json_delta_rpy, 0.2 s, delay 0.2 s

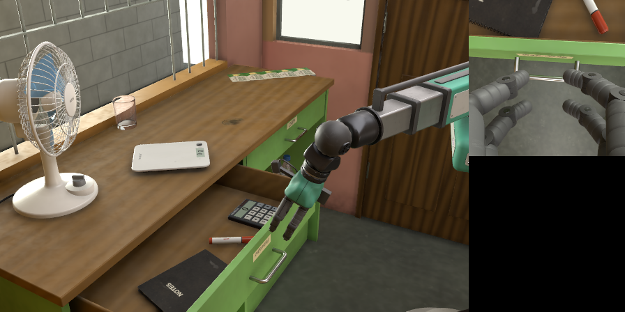R 504 548 159, 38 3 -93, -8 -99 -7, 34, tips 19 -25 147, 18 25 146, -18 25 146, -18 -25 147. Camera 278 1451 805, 32 -83 -45, -94 -35 -2

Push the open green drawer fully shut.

{"arm": {"position": {"x": -7.4, "y": 4.8, "z": 3.6}, "rotation": {"roll": -0.9, "pitch": -1.9, "yaw": -1.2}}}
